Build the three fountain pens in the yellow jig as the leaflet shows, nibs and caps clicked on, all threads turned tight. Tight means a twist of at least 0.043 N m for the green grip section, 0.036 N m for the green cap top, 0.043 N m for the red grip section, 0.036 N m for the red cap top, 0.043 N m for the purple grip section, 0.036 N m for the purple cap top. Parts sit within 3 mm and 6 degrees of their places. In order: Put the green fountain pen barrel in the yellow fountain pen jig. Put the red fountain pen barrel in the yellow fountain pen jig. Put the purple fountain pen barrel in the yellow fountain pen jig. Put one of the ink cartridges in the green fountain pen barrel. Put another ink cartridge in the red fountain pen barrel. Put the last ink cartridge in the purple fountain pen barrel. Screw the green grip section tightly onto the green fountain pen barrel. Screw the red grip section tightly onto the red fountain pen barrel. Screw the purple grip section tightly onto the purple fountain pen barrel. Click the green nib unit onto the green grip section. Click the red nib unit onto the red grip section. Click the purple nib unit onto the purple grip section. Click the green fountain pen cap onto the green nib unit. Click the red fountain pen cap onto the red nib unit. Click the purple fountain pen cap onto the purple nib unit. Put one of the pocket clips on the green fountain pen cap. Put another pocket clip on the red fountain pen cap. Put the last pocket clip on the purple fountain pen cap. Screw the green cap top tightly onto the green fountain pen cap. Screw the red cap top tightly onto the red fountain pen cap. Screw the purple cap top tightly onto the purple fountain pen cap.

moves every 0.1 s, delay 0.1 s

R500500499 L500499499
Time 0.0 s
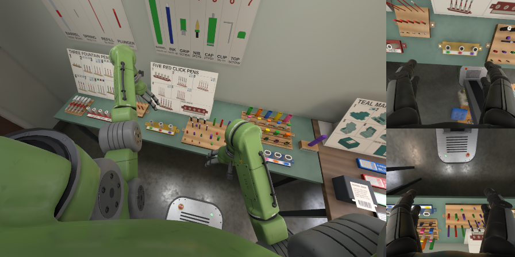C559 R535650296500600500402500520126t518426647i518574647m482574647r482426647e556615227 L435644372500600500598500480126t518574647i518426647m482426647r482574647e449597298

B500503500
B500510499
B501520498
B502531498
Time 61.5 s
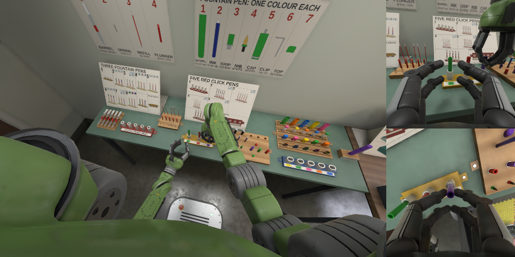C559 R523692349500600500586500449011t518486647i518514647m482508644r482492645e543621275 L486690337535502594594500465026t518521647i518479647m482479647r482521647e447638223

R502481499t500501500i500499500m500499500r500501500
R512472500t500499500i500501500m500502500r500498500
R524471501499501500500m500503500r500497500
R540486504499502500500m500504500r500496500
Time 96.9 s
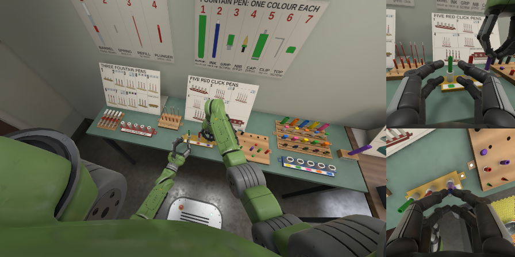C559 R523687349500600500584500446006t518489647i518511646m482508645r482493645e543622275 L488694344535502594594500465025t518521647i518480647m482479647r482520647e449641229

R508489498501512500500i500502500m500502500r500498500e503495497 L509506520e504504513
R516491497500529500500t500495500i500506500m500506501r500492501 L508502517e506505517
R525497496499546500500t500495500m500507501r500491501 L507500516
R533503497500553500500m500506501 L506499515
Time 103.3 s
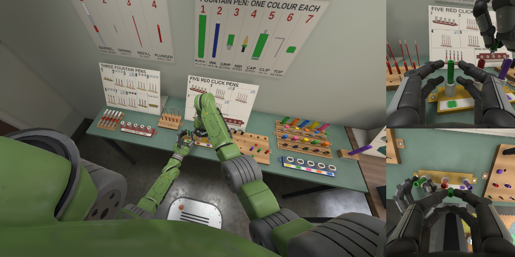C559 R509680352501600499599499511006t518490646i518511646m482505644r482493644e536613280 L493696358534502594594500466025t518521647i518480647m482479647r482520647e453645243

R466499511501453501500
R474502510501456501500
R483503508501460501500
R493503504500475501500
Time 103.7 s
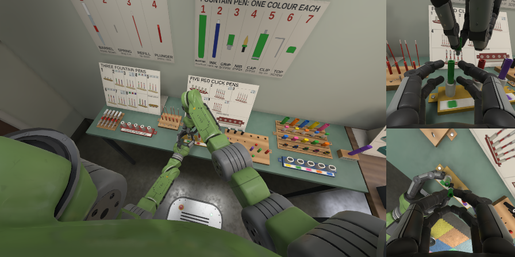C559 R499681355501600500577500564006t518490646i518511646m482505644r482493644e531609285 L493696358534502594594500466025t518521647i518480647m482479647r482520647e453645243

R499502501 L501499499
R502501498501499500500
R501500498
hold
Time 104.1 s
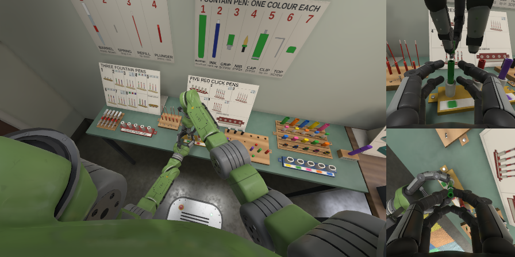C559 R497682356500600500566500575006t518490646i518511646m482505644r482493644e529608287 L493696358534502594594500466025t518521647i518480647m482479647r482520647e453645243

hold
hold
R501501499 Lt500498499i500502499m500503499r500497499
R501503499 L501500499t500494498i500508497m500508497r500491497
R501506499 Lt500499500i500502500m500502500r500498500
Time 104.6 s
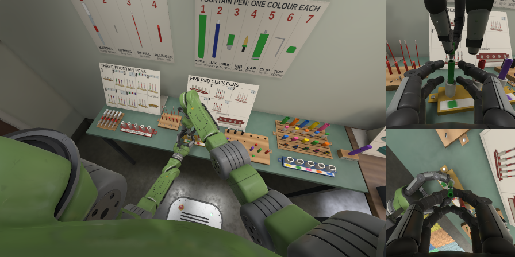C559 R497683356501600500566500575006t518490646i518511646m482505644r482493644e529608287 L493696358534502594594500466023t518520646i518481646m482481646r482519646e453645243

R501507499 Lt500497499i500505499m500505499r500495498
Lt500498501i500501501m500501501r500498501
R500500499 Lt500497501i500502501m500503501r500497501
Lt500497501i500502501m500502501
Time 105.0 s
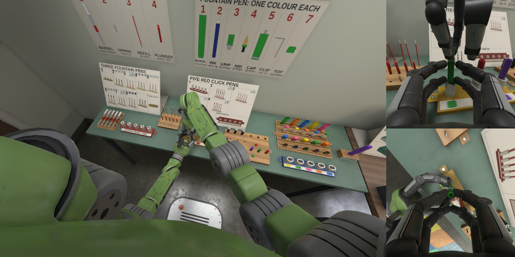C559 R497685356500600500566500575006t518490646i518511646m482505644r482493644e529609287 L493696358534502594594500466014t518516646i518485646m482485646r482514646e453645243

Lt500496500i500503500m500504500r500496500
R501500499 Lt500499499i500501499m500502499r500497499
Lt500496498i500506497m500506497r500492497
Lm500506497
Lr500493497
Li500505499
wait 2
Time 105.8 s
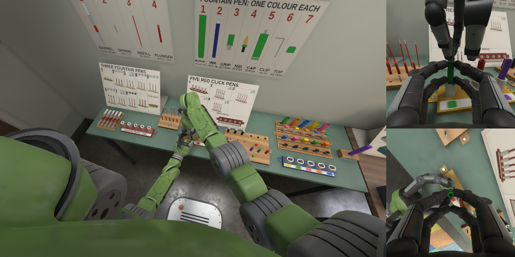C559 R497685356500600500566500575006t518490646i518511646m482505644r482493644e529609287 L493696358534502594594500466010t518513646i518487646m482487646r482512646e453645243

R498500497500523500500t500510496i500487495m500492496r500508497 Li500505498
R495500495500547501500m500491496
R492500495500556501500
R492500496500557500500
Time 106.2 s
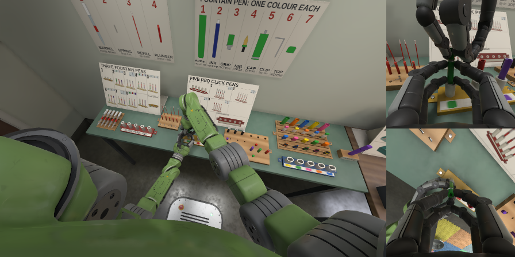C559 R495685355500600500595500530005t518490646i518512646m482505644r482493644e528611286 L493696358534502594594500466010t518513646i518487646m482487646r482512646e453645243

R492500498500558500500
R492500501500557500500
R492500503500557500500 Lt500496498i500506498m500506498r500493497
R493500504500557500500 Lt500497499i500505499m500505499r500494498
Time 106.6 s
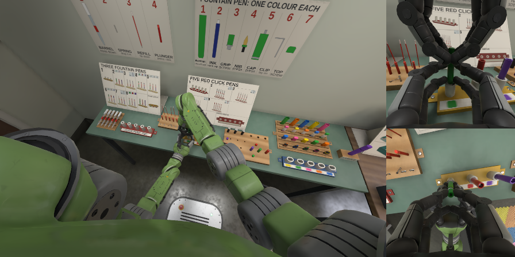C559 R492685355500600500591500458005t518490646i518512646m482505644r482493644e527613287 L493696358534502594594500466010t518513646i518487646m482487646r482512646e453645243

R495499505500557500500 Li500505498
R496499506500557501500 Lt500497499i500506498m500506498r500493498
R498500507500558501500 Lt500496498i500507497m500507497r500492497
R500500508500557500500 Lt500495498i500508497m500508497r500491496
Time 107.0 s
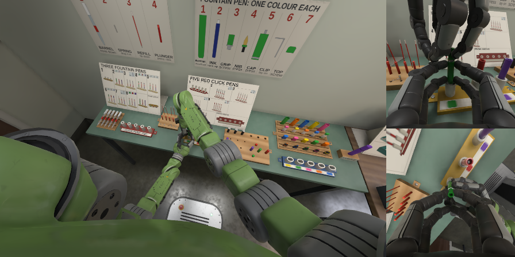C559 R489685358500600500528500404005t518490646i518512646m482505644r482493644e525613290 L493696358534502594594500466010t518513646i518487646m482487646r482512646e453645243

R502500508500557500500 Lt500496499i500507498m500507498r500492497
R503499507501557500500 Lt500497499i500505498m500505498r500494498
R505499506501557500500
R506500506500557500500 Li500507497m500506497r500493497
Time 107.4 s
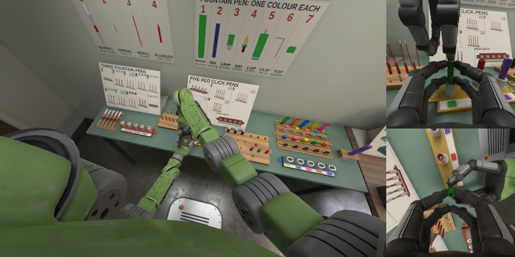C559 R490685362500600500447500415005t518490646i518512646m482505644r482493644e524612293 L493696358534502594594500466010t518513646i518487646m482487646r482512646e453645243

R507499505500557500500 Lt500496498i500508497m500507497r500492496
R508499503500558500500 Lt500497499i500506498m500505498r500494498
R509499500501557501500 Li500507497m500506498r500493497
R510499499501557500500 Lt500496499i500508497m500507498r500492497
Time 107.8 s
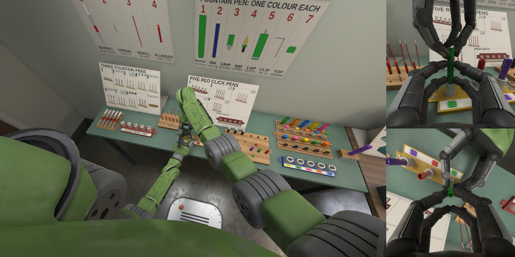C559 R493685364501600500401500484005t518490646i518511646m482505644r482493644e525612295 L493696358534502594594500466010t518512646i518487646m482487646r482512646e453645243

R509500497500557500500 Li500509496m500508497r500490496
R508499496500557500500 Lt500495498
R507499494500557500500 Lt500496498r500492497
R507500492500557500500 Li500510496r500491497
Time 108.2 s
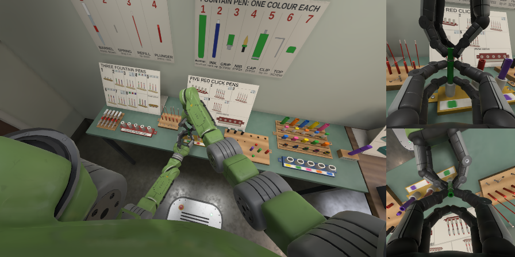C559 R497685363500600500430501571005t518490646i518511646m482505644r482493644e528616292 L493696358534502594594500466009t518512646i518487646m482487646r482512646e453645243

R505499491500557500500
R503499491500553500500t500507497i500490496m500494497r500506497
R502500494501534500500t500502499i500496499m500498499r500502499 Lt500498499i500506498m500505498r500494498
R501500497500514500500t500499500i500501500m500501500r500499500 Lt500497499i500507497m500506497
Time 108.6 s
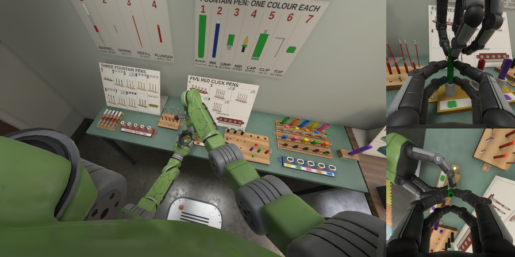C559 R498685360500600500493500600006t518489646i518512646m482505644r482493644e529620289 L493696358534502594594500466010t518513646i518487646m482487646r482512646e453645243

Rt500499500i500501500m500501500r500499500 Lt500498499i500506498m500505498
R500499500500497500500t500499500i500502500m500502500r500498500
R500499503501476500500t500498500i500502500m500502500r500498500
R499499506500455500500t500495500i500505500m500506501r500495501 Lt500497499m500506498
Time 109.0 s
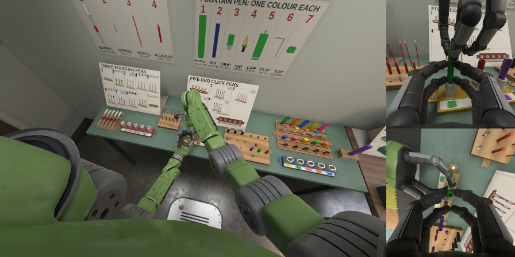C559 R498685360500600500482500598011t518487647i518514646m482508644r482491644e529620289 L493696358534502594594500466010t518513646i518487646m482487646r482512646e453645243

R497499507500444500500i500503500m500507501r500494501 Lt500496499i500507497m500507498r500493497
R496499506500443500500i500502500m500507502r500494502 Lt500497499i500506498m500505498r500494498
R494499505500443500500i500501500m500505501
R493499503500443500500r500497501 Li500507498m500506498r500493498
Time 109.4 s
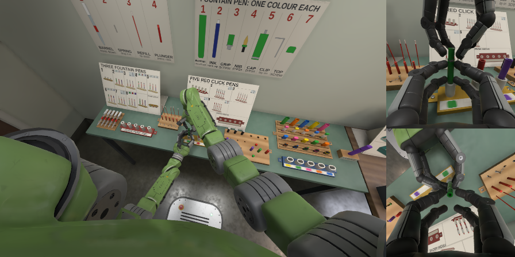C559 R496685363500600500415501553018t518483647i518517646m482515646r482485646e527615293 L493696358534502594594500466010t518513646i518487646m482487646r482512646e453645243

R492499501500443500500 Lt500496499i500508497m500507498r500492497
R491499500500442500500m500501500 Lt500497499i500506498m500505498r500494498
R492499498500442501500 Lt500496499i500506497m500506498r500493497
R493499496500443501500 Lt500497499i500505498m500505498r500494498
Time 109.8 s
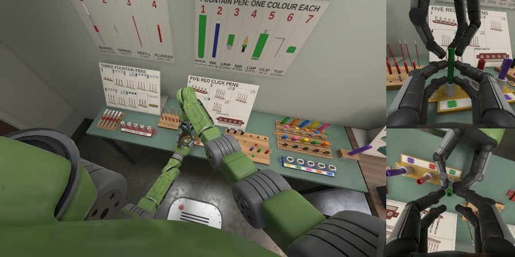C559 R493685364501600500402500481018t518483647i518517646m482517646r482483646e525612295 L493696358534502594594500466010t518513646i518487646m482487646r482512646e453645243

R494498495501443500500
R494499493501443500500
R495499491500443500500e498497495 Le500501501
R497499490500443500500e499497495 Le500502501
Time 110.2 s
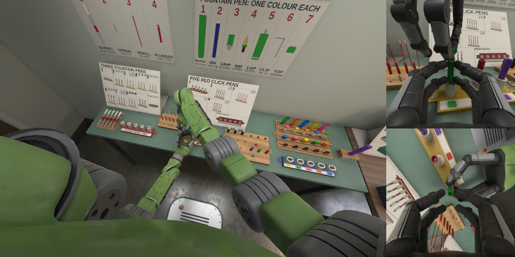C559 R490685361500600500459500409018t518483647i518517646m482517646r482483646e524612293 L493696358534502594594500466010t518513646i518487646m482487646r482512646e453645243

R499499490500443500500
R501499490500442500500 Li500507497m500506498r500493497
R503499491500442500500 Li500506498m500505499r500494498
R505499491500443500500
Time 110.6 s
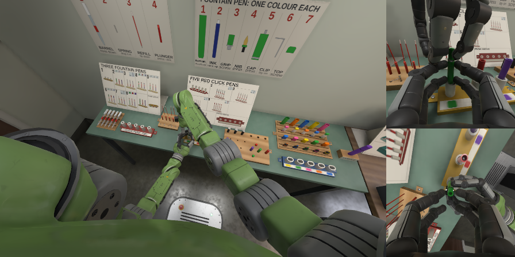C559 R489684358500600500531500405018t518483647i518517646m482517646r482483646e525612290 L493696358534502594594500466010t518513646i518487646m482487646r482512646e453645243

R507499492500443500500
R508499493500443500500
R509499495500442500500
R509500496500442500500e504494498 Le500501501
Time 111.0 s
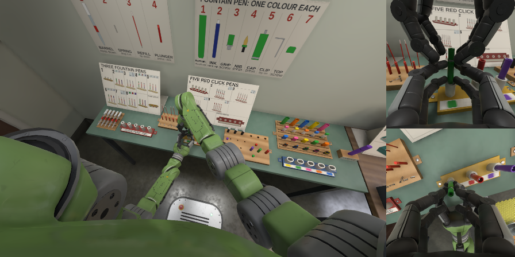C559 R492684355500600500596500471018t518483647i518517646m482517646r482483646e527613287 L493696358534502594594500466010t518513646i518487646m482487646r482512646e453645243

R509499499500443500500
R509499500500443500500
R509499502500442500500
R508499503500446500500
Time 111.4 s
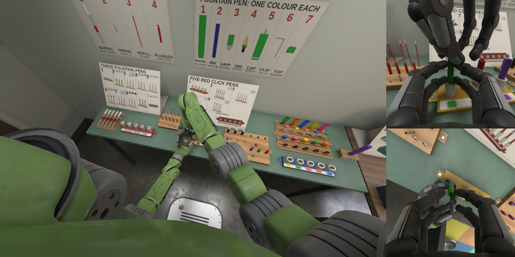C559 R496684355500600500585500553018t518483647i518517646m482517646r482483646e529610287 L493696358534502594594500466010t518513646i518487646m482487646r482512646e453646243

R505499503500465500500
R502499501500485500500
R501499499
Lm500507497r500493497
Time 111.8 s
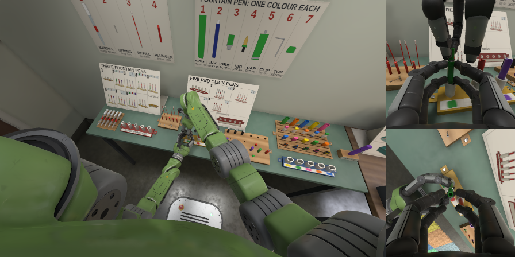C559 R497684357500600500563500577018t518483647i518517646m482517646r482483646e529608288 L493696358534502594594500466010t518513646i518487646m482487646r482512646e453646243

Lt500496498i500508497m500508497r500492497
Li500507497m500507497r500493497
Rt500503500i500498500m500498500r500502500 Lt500497499i500505498m500505498r500494498
R501499499500501500500t500505500i500496500m500496500r500505500
R501500499500502500500t500505500i500496500
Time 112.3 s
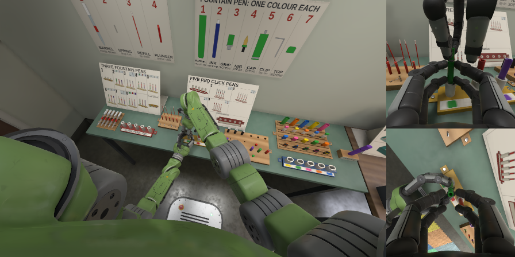C559 R497684356500600500564500577014t518485647i518516646m482515646r482485646e529609287 L493696358534502594594500466010t518513646i518487646m482487646r482512646e453646243

Rt500505500i500496500m500496500r500505500
Rt500503500i500496500m500496500
Rt500503499i500496499m500497499r500504499
R501499498501504500500t500506497i500491496m500492497r500508496
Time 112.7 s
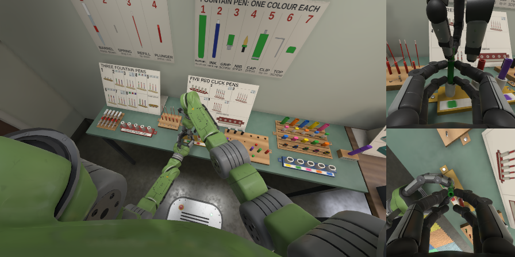C559 R497684357500600500565500576008t518489647i518513647m482511646r482490646e529609287 L493696358534502594594500466010t518513646i518487646m482487646r482512646e453646243

R498499496501524500500t500510495i500486493m500488494r500513494
R495499495500545500500i500487494r500510495
R493499496500555500500t500510495i500486494m500491496r500509496 Lt500496498i500507497m500507497r500492497
R492499497500556500500t500510496 Lt500495498i500508497m500508497r500491497
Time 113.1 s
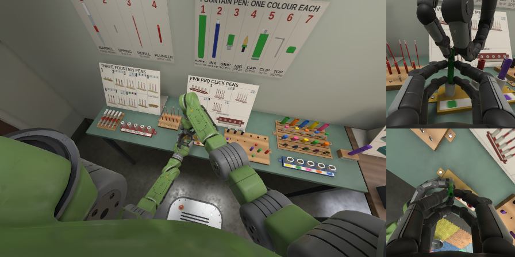C559 R496684355500600500591500541005t518490646i518511646m482506644r482495644e529610286 L493696358534502594594500466010t518513646i518488646m482487646r482512646e453645243

R491499498500557500500 Lm500509496r500491496
R491499500500557500500
R492499502500557500500 Lt500495498
R494499504500557500500 Lm500508497r500491497
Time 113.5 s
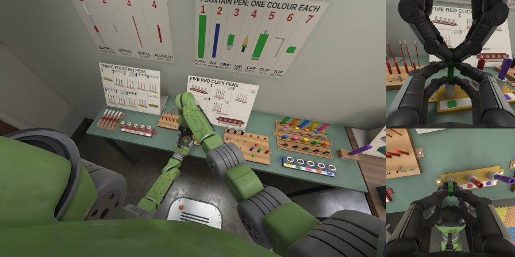C559 R492684355500600500591500459005t518490646i518512646m482506644r482495644e527612287 L493696358534502594594500466009t518513646i518488645m482488646r482512646e453646243

R495499506501558500500
R496499506501558500500
R497499507500558500500
R499499507500557500500
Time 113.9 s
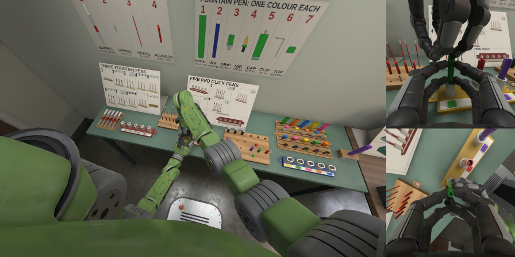C559 R489685359500600500519500402005t518490646i518511646m482506644r482495644e524612291 L493696358534502594594500466009t518513646i518488645m482488646r482512646e453646243

R502499508500557500500
R503499507501558500500
R505499507501558500500
R506499505500557500500
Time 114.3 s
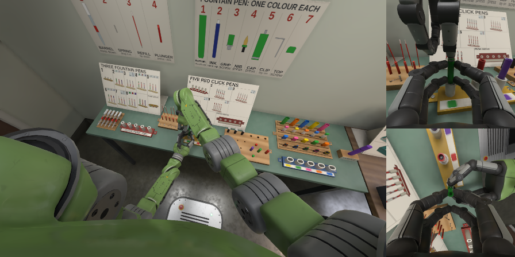C559 R490685362500600500439500421005t518490646i518511646m482506644r482495644e524611293 L493696358534502594594500466009t518513646i518488645m482488646r482512646e453645243

R508499504500557500500
R508499503500558500500
R509499501501558500500
R510499499501557500500
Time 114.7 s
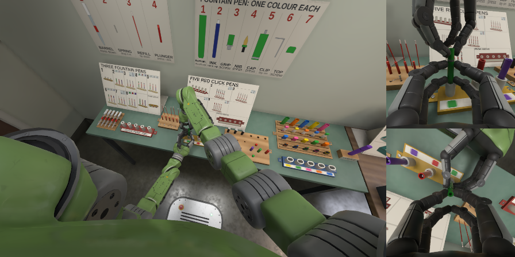C559 R494685364500600500400500494005t518490646i518511646m482506644r482495644e526613294 L493696358534502594594500466009t518512646i518488646m482488646r482512646e453645243

R509499496500557501500
R508499495500557501500
R507500494500557500500
R507499493500557500500
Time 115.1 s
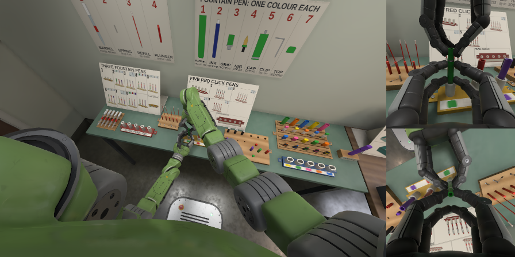C559 R497685363500600500422500563005t518490646i518511646m482506644r482495644e528616293 L493696358534502594594500466009t518512646i518488646m482488646r482512646e453645243

R505499491500557500500
R503500491500554500500t500508496i500490496m500494497r500506497 Lr500491496
R502500494500535500500t500503499i500496499m500498499r500502499
R501499497500514500500t500499500i500501500m500501500r500499500 Lt500497499i500507497m500506497r500493497
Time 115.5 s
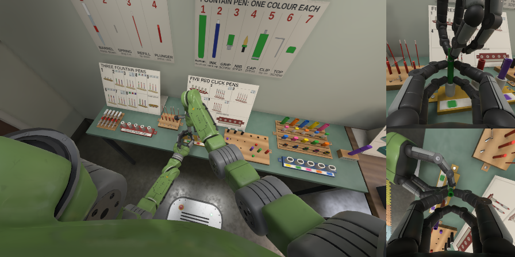C559 R498685360500600500490500599006t518490646i518512646m482507644r482495644e529620289 L493696358534502594594500466009t518512646i518488646m482488646r482512646e453645243

Rt500498500m500501500r500499500 Lt500498499i500505498m500505498r500494498
R500500499500497500500t500498500i500501500m500502500r500498500
R500500502500476500500t500498500i500502500m500502500r500498500
R499499506500455500500t500496500i500505500m500504501r500495501 Lt500496499i500506498m500506498r500493497
